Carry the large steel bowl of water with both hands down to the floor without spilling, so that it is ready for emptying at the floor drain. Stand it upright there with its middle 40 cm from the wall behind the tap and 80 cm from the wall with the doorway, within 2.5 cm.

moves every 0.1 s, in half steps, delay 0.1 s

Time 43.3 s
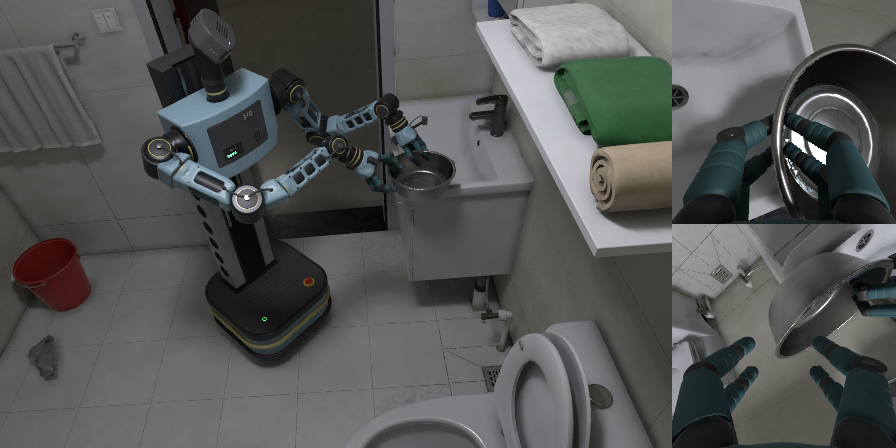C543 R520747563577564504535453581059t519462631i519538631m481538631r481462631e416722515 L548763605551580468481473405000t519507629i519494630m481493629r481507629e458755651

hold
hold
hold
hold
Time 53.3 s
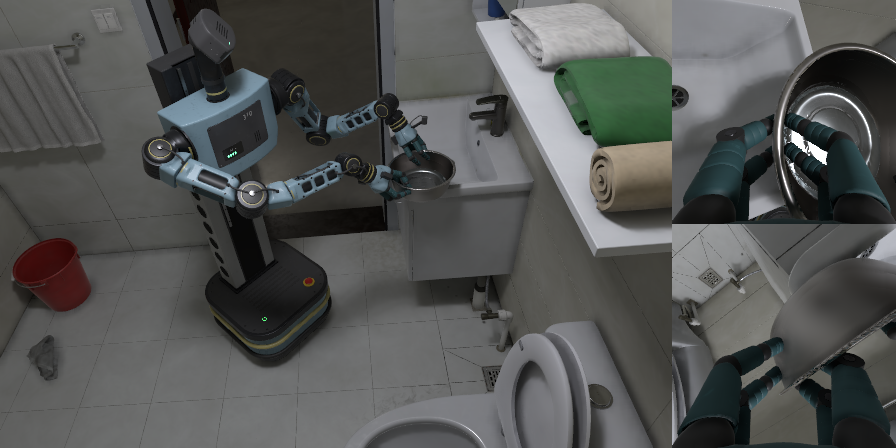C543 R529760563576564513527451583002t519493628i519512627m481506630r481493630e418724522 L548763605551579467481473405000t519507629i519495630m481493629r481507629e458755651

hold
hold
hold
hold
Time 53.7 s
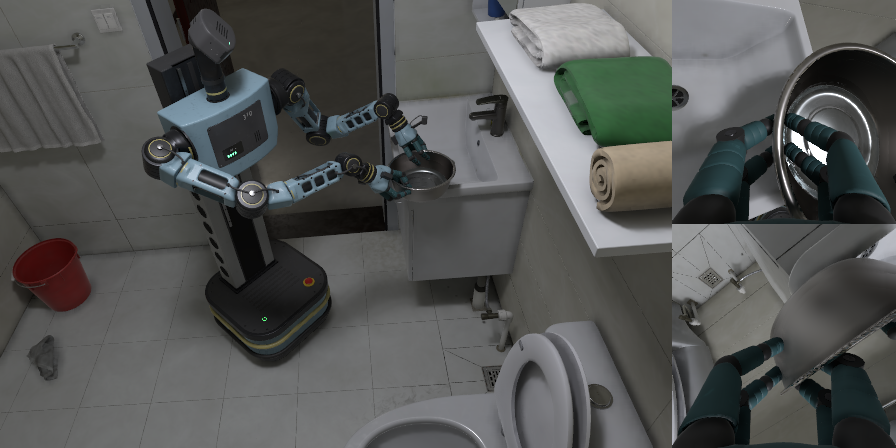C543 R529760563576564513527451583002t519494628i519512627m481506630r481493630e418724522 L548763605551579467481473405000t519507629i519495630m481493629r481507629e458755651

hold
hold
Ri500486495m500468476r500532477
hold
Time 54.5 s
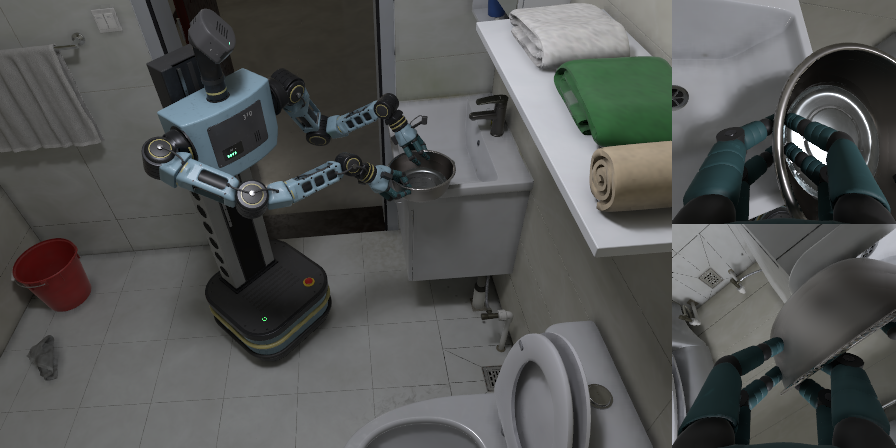C543 R529760563576564513527451583002t519494628i519512628m481506630r481493630e418724522 L548763605552579467481473405000t519507629i519495630m481493629r481507629e458755651

hold
hold
hold
hold
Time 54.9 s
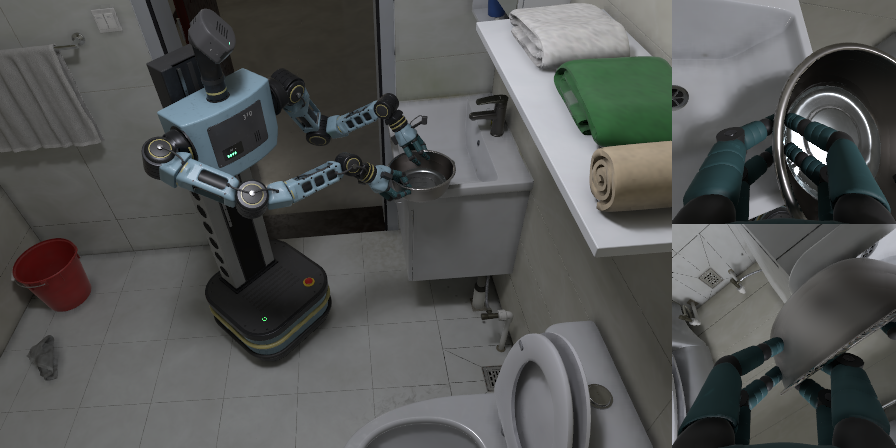C543 R529760563576564513527451583002t519494628i519512628m481506630r481493630e418724522 L548763605552579467481473405000t519507629i519495630m481493629r481507629e458755651

hold
hold
Ri500487495m500468475r500533476
hold
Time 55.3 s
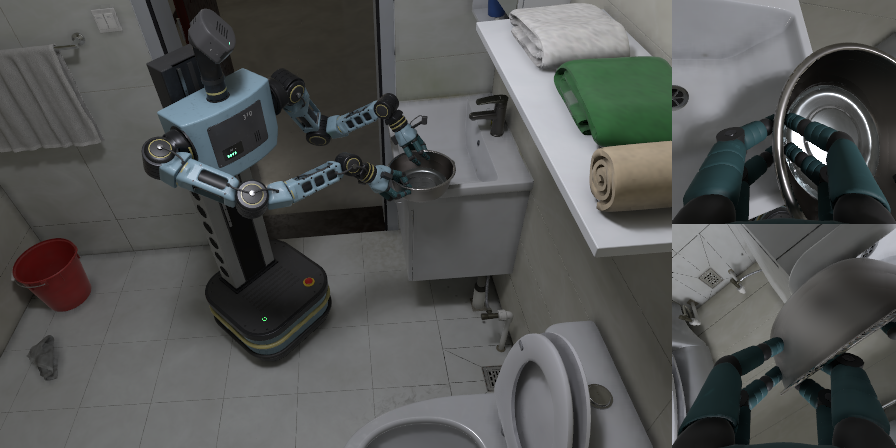C543 R529760563576564513527451583002t519494628i519512628m481506630r481493630e418724522 L548763605552579467481473405000t519507629i519495630m481493629r481507629e458755651

hold
hold
hold
hold
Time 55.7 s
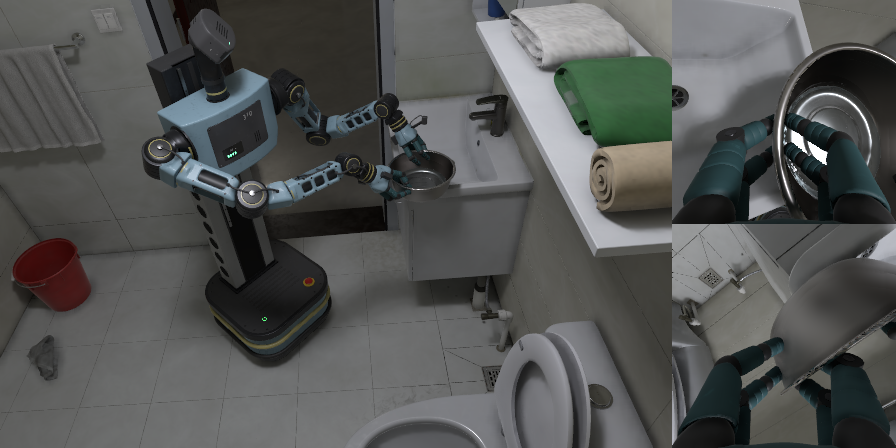C543 R529760563576564513527451583002t519494628i519512628m481506630r481493630e418724522 L548763605552579467481473405000t519507629i519495630m481493629r481507629e458755651

R495494493 L499498494
R496490485 L498496484
R495484471 L498490469e519496494
R495482457505494495500 L497484457500498500500
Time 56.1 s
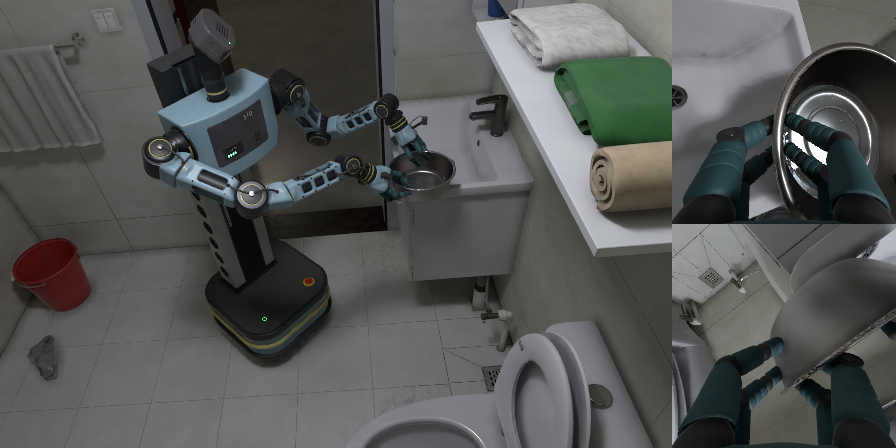C543 R529760562576564512527451583002t519494628i519512628m481506630r481493630e418724522 L548763604551579467481473405000t519507629i519495630m481493629r481507629e459755650

R493480443t499515492i500488496m500467474 L495480443
R493480429505494495500 L492480431500498500500
R492482414505494495500 L492480416502498498500
R492486402507494493500 L490482402504496499500
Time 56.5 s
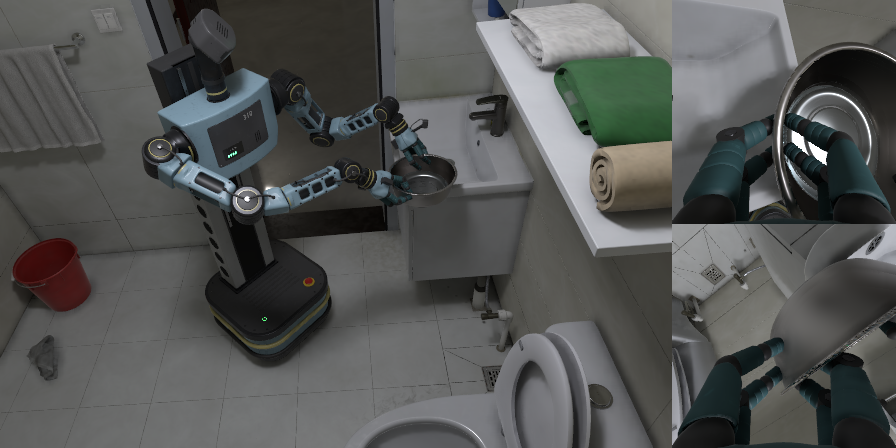C543 R528758553576563514526450583002t519494628i519512628m481506630r481493630e416723516 L548760594552579468482474405000t519507629i519495630m481493629r481507629e462755648

R490492386509492493500 L488486388504496497500
R485498373509492491500 L483490375504496497500
R482502367509492491500 L480494369504496497500e539496424
R478508364507492491500 L476500368504496497500
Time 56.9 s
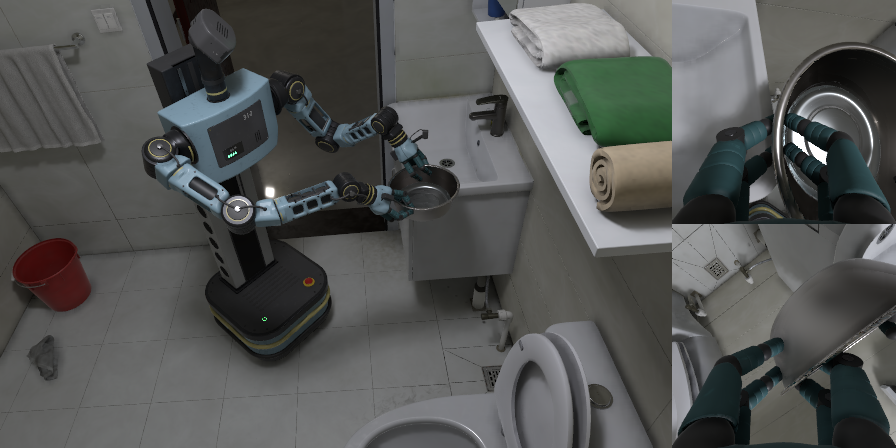C543 R528758534577561517524448582002t519494628i519512629m481506630r481493630e411723507 L546759577554579472484477404000t519507629i519495630m481493629r481507629e469755639

R474514366 L472510370
R468522369505492495500 L467520371500498500500
R461534374 L461536376
R452548385502496496500 L454550384e488504432
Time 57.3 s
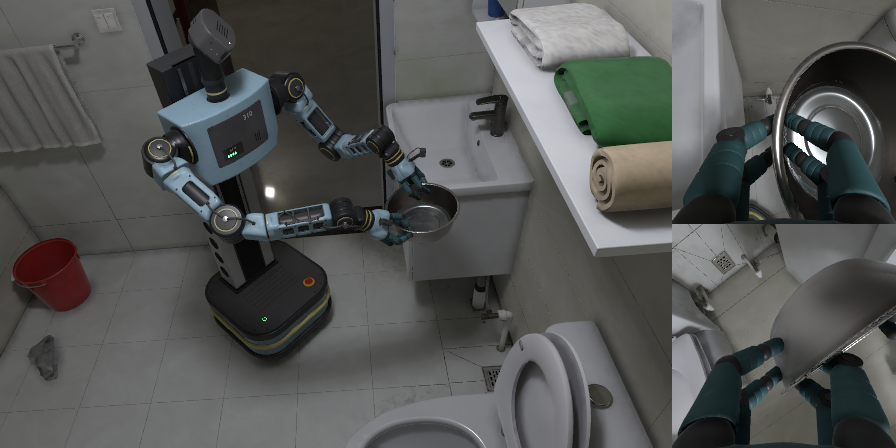C543 R524762511577560520521446582002t519494628i519512629m481506630r481493630e404724498 L541762553556579475486479403000t519507629i519495630m481493629r481507629e472755623

R440566410502502496500 L451570403498506500500
R431582437502510496500e439542472 L454584428498512500500
R432588476502518496500m500467473r500533475 L466590462498522500500
R439582509502524496500 L483584488500528502500i500529480r500474483
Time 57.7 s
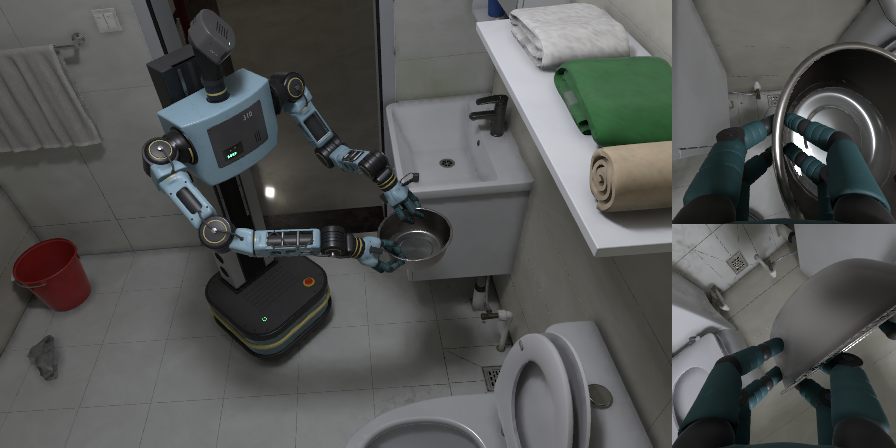C543 R516772498578560517524446581002t519494628i519512629m481506630r481493630e398728494 L535772540555579473483479404000t519507629i519495630m481493629r481507629e470756618

R452564530502524496500 L499568506500530502500
R467546538502522496500 L508550513500528502500
R478530536502518496500 L512532514498522502500
R484516528502514496500 L513522512498516502500
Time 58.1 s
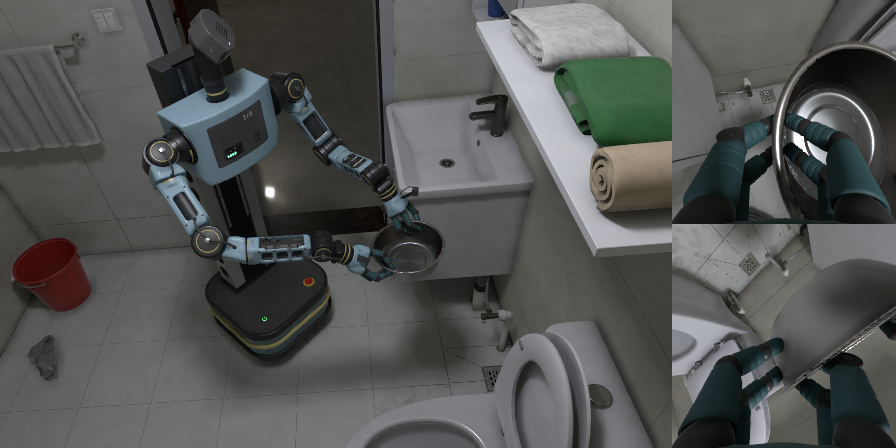C543 R509784502580560504536446576002t518494628i519512629m481506630r481493630e389737495 L534783540550579464467479408000t519507629i519495630m481493629r481507629e468757624

R490508519 L509510507500510502500
R493500511 L503504504
hold
hold
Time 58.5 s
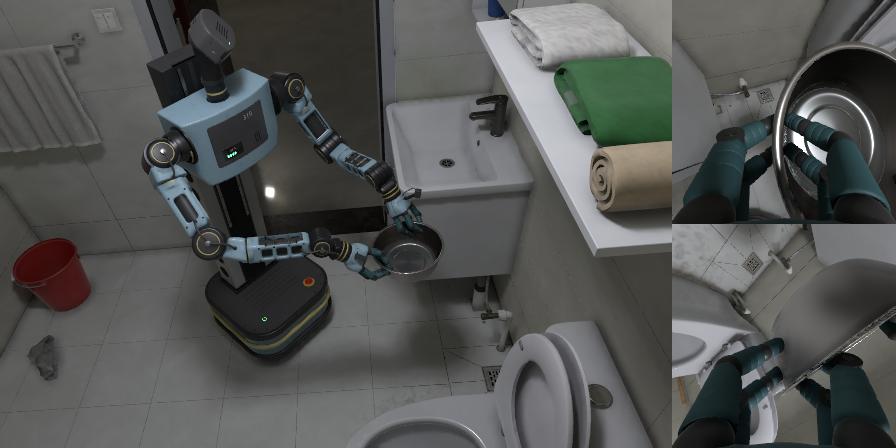C543 R508785504580560500540446574002t518494628i519512629m481506630r481493630e389740497 L535785541548579462463479410000t519507629i519495630m481493629r481507629e468757625

hold
hold
R498498504t500514493m500466472 L500502502
R498504504e497508496 L500508502e508506503
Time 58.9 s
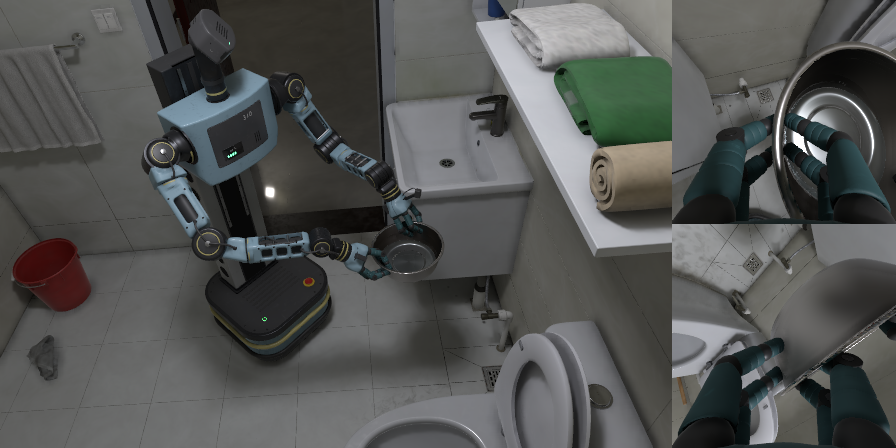C543 R508785504580560500540446574002t518494628i519512629m481506630r481493630e389740498 L535785541548579462463479410000t519507629i519495630m481493629r481507629e468757625

R498512504e497516496 L500516502e508514503
R496522503e497526496 L500526502e506526501
R496530503e497534496 L500532502e504534498
R496538503e497542496 L500542502e502542498
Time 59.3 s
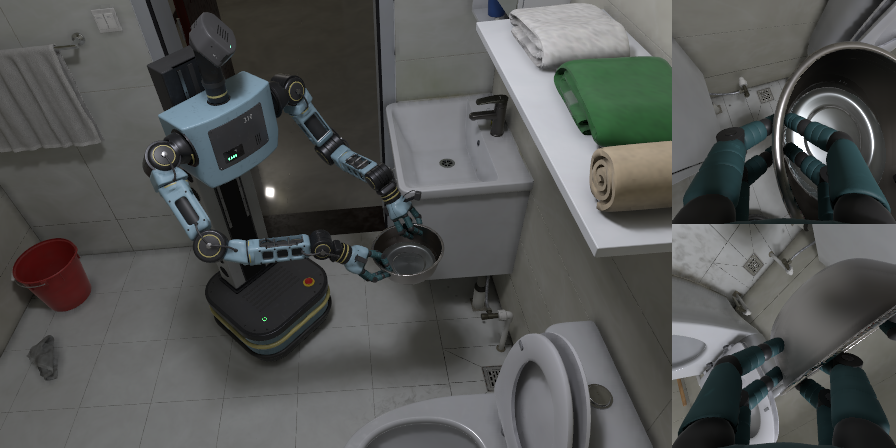C543 R508789504580560500540446574002t519494628i519512629m481506630r481493630e389744498 L535789541548579462463479410000t519507629i519495630m481493629r481507629e469760626

R496546503e497548496 L500550502e502550498
R496554503e496554498 L500558502e500554498
R498560504e498556500 L500564502e498556498
R496560503e498556500 L500562502e498556498
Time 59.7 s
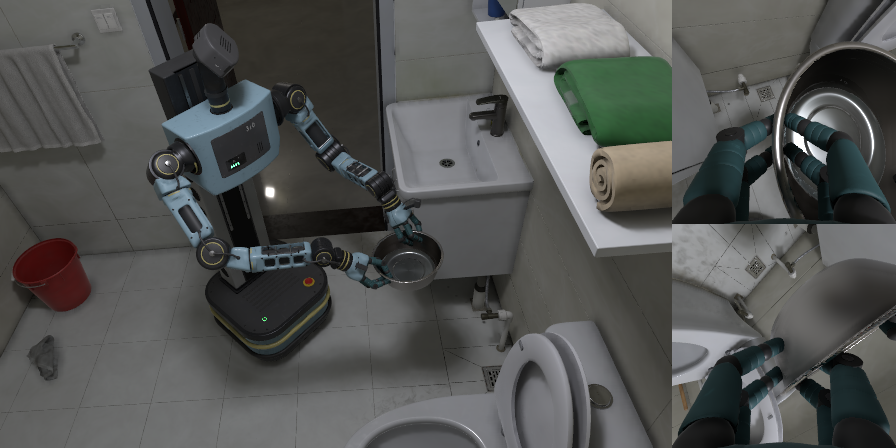C543 R508798504580560500540446574002t519494628i519512629m481506630r481493630e389752498 L535798541548579462463479410000t519507629i519495630m481493629r481507629e469769626

R496556503e498554498 L500560502e500556498
R496552503e497554496 L500556502e502556498
R496550503e497554496 L500554502e502556498
R498550504m500465471e497554496 L500554502e502556498
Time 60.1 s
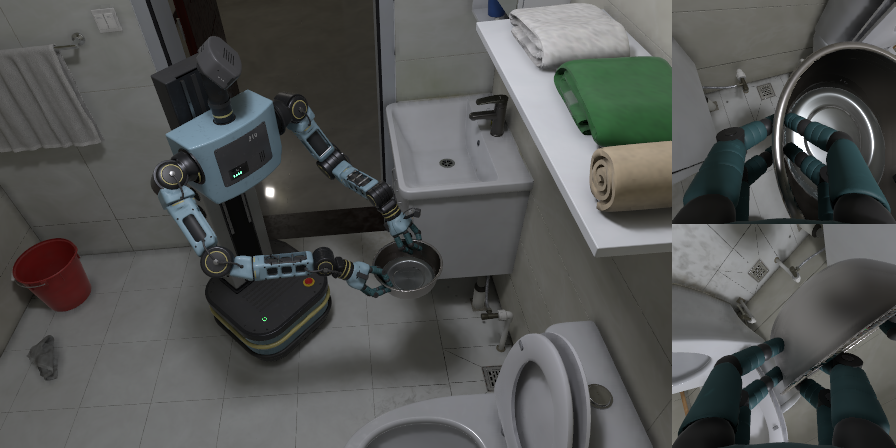C543 R508807504580560500540446574002t519494628i519512629m481506630r481493630e389759498 L535807541548579462463479410000t519507629i519495630m481493629r481507629e469776626

R498550504e497554496 L500554502e502556498
R498552504e497556496 L500556502e502556498
R496552503e497556496 L500556500e502556498
R496550503e497556496 L500554500e502556496
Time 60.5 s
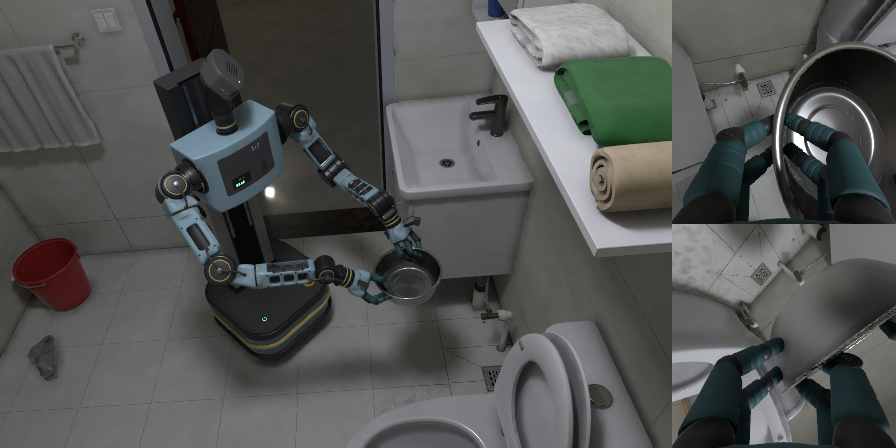C543 R508816504580560500540446574002t519494628i519512629m481506630r481493630e389768498 L535816541548579462463479410000t519507629i519495630m481493629r481507629e469785626

R496552503e497556496 L500556500e500556496
R498550504e497556496 L500554502e500556498
R498554504e496556498 L502556502e500556498
R498552504e497554496 L502554502e502556498
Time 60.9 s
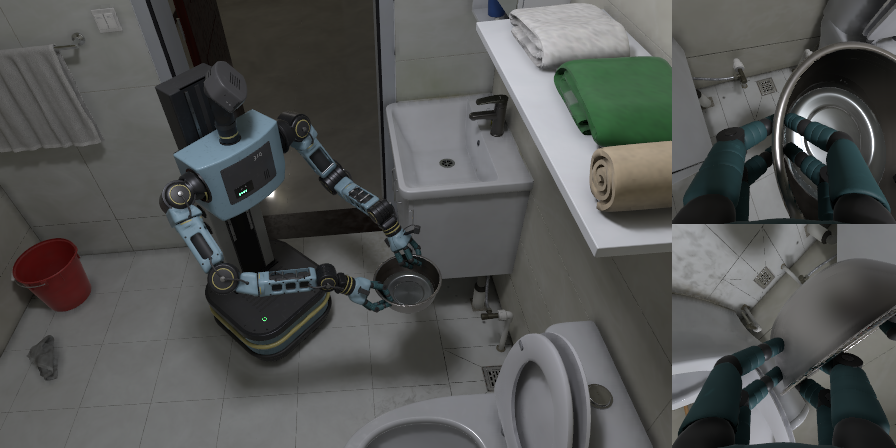C543 R508826504580560500540446574002t519494628i519512629m481506630r481493630e389780498 L535826541548579462463479410000t519507629i519495630m481493629r481507629e469796626

R496550503e497554496 L500554502e502556498
R496548502e495554495 L500552500e502554498
R496548502t500513494m500465470e497554496 L500552500e502554498
R498548504e497554496 L500552502e502554498
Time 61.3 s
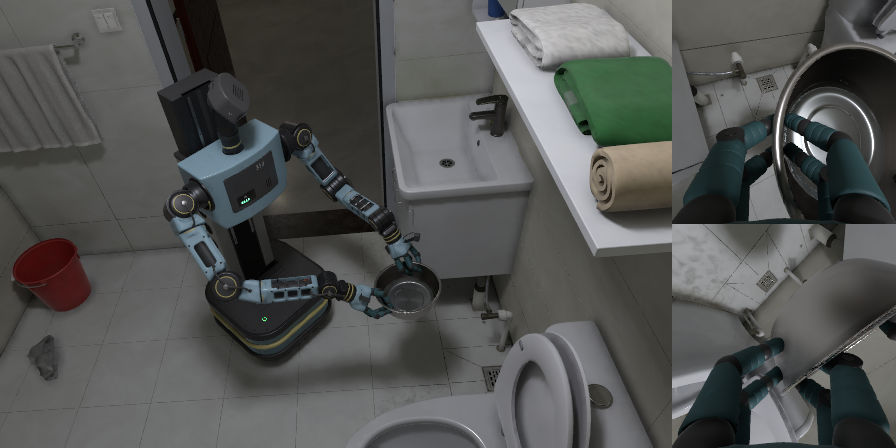C543 R508834504580560500540446574002t519494628i519512629m481506630r481493630e389786498 L535834541548579462463479410000t519507629i519495630m481493629r481507629e469803626

R498552504e497554496 L502556502e502556498
R498552504e497556496 L502554502e502556498
R498554504e497556496 L500556502e502556498
R496550503e495556495 L500554502e502556498
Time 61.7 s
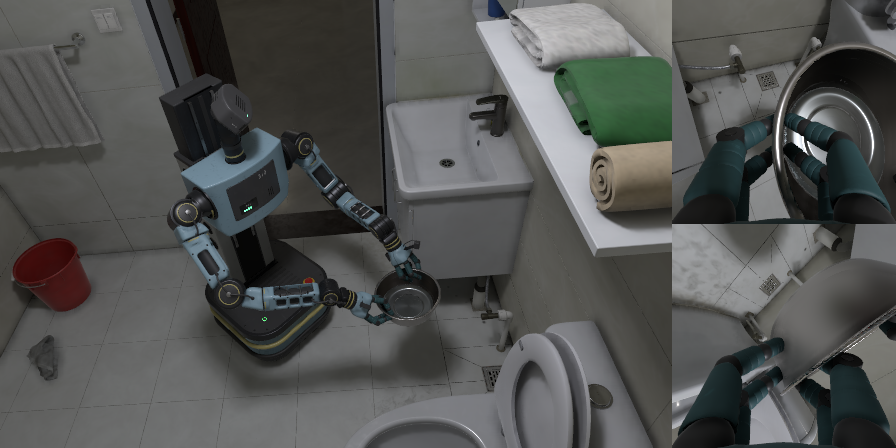C543 R508845504580560500540446574002t519494628i519512629m481506630r481493630e389798498 L535844541548579462463479410000t519507629i519495630m481493629r481507629e469814626

R496552503e497556496 L500556502e500556498
R496550502e495554495 L500554500e502556498
R498552502e497556496 L502554500e502556498
R498550502e497556496 L502554500e502556498
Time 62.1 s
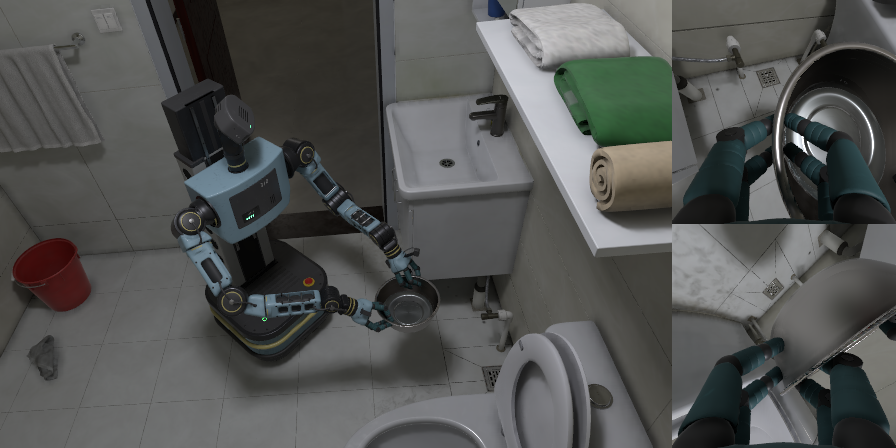C543 R508854504580560500540446574002t519494628i519512629m481506630r481493630e389807498 L535853541548579462463479410000t519507629i519495630m481493629r481507629e469824626

R498550504e497556496 L502556502e500556498
R498550504r500533474e497556496 L500554502e500556498
R498552504e497556496 L500556502e500556498
R498554504e497556496 L500556502e502556498
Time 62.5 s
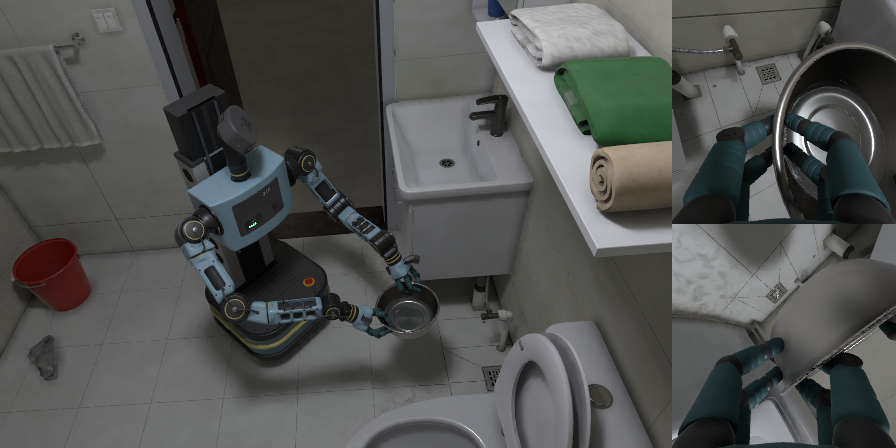C543 R508863504580560500540446574002t519494628i519512629m481506630r481493629e389816498 L535862541548579462463479410000t519507629i519495630m481493629r481507629e469833626

R498552504e497556496 L502556502e502556498
R498550504e495556495 L502554502e502556498
R498552504e495556495 L502556500e502556498
R498552502e495556495 L500556500e502556498
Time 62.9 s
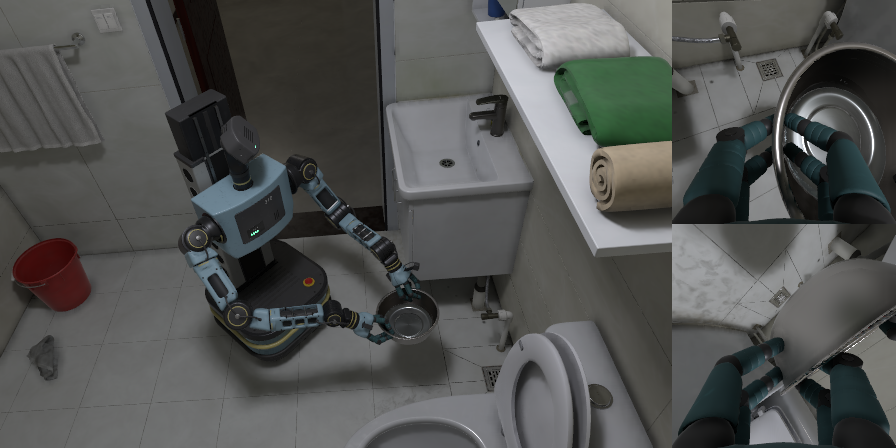C543 R508872504580560500540446574002t519494628i519512629m481506630r481493629e389825498 L535872541548579462463479410000t519507629i519495630m481493629r481507629e469842626

R496552502e495556495 L500556500e502556498
R498548504e495556495 L500552502e502556498
R498542504e495554493 L502546502t500481489r500474482e502556498
R498534504e495550491 L502538502e504550498
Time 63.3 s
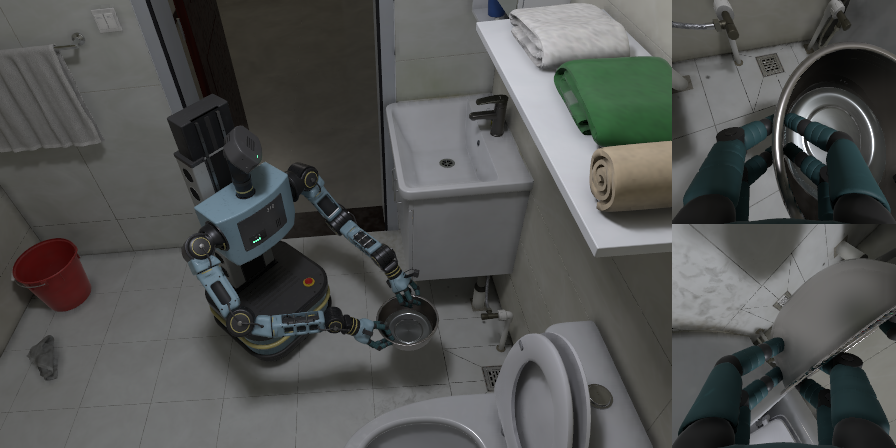C543 R508881504580560500540446574002t519494628i519512629m481506630r481493629e389834498 L535881541548579462463479410000t519507629i519495630m481493629r481507629e469851626

R498526502e495538493 L502528500e504540498
R498516502e495526493 L500520500e502526498
R498508502
hold
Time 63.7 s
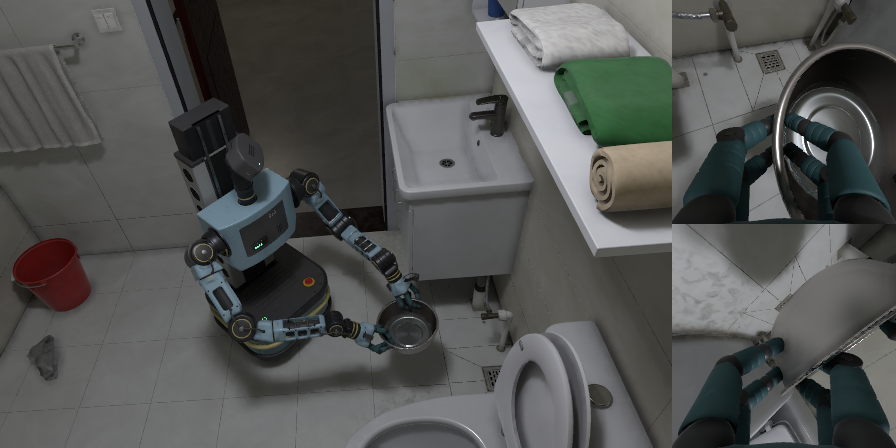C543 R508885504580560500540446574002t519494628i519512629m481506630r481493629e389840497 L535885541548579462463479410000t519507629i519495630m481493629r481507629e469857626

R498498504
L502500502
hold
hold
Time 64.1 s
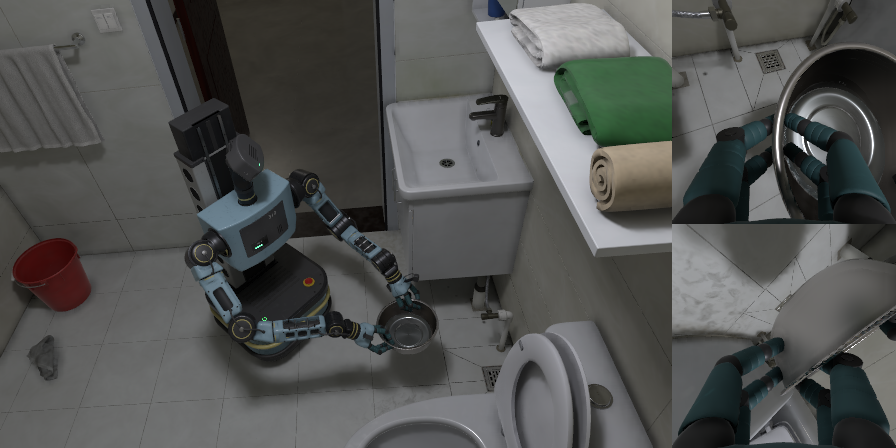C543 R508885504580560500540446574002t519494628i519512629m481506630r481493629e389840497 L535885541548579462463479410000t519507629i519495630m481493629r481507629e469857626

L500502502
R498504504e495508495 L500508502e500508498
R498516504e495522495 L500520500e500522498
R498534502e495538495 L502536500e502538498
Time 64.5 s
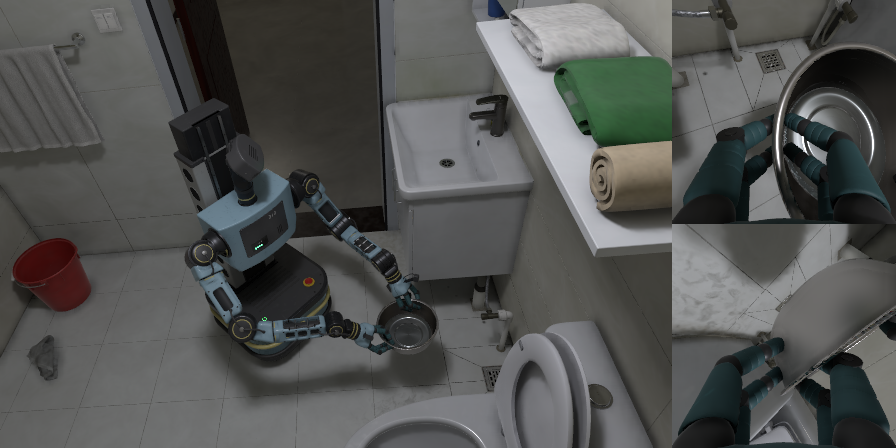C543 R508886504580560500540446574002t519494628i519512629m481506630r481493629e389840497 L535886541548579462463479410000t519507629i519495630m481493629r481507629e469857626

R498548502e496550498 L502552500e502550498
R498562502e496558500 L502566502e498556500
R498562504e496558500 L500566502e498558500
R498558504e496558498 L500562502e498556500
